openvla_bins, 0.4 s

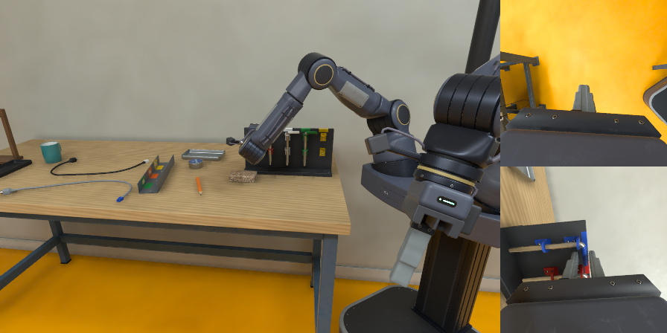R 35 -131 1213, 13 -36 92, -3 -93 -36, 21. L 191 136 396, -33 93 13, 35 -1 94, 0. Base. Camera 1335, -3 -93 -36

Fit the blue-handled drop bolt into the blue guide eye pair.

127 131 119 128 128 128 48 128 128 128 128 128 128 49 128 128 128
